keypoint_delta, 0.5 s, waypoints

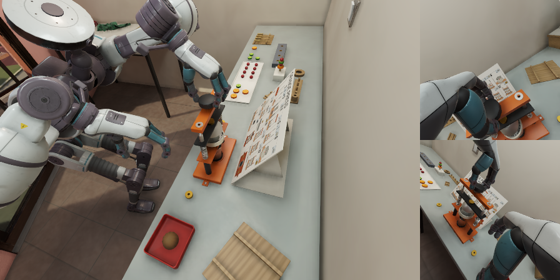R -238 430 359, 0 100 0, 100 0 3, 96, tips 22 0 153, 34 116 155, 9 117 155. L -53 380 515, -1 100 0, -94 -1 34, 47, tips 22 -23 153, 34 -91 154, 9 -91 154. Base. Camera 697, -8 74 66, 99 11 0

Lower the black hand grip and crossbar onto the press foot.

R499500500496500500505499500t500500500i500500500m500501500 L499505499514500496487500506t503471493i497515497m500513496 B500500500
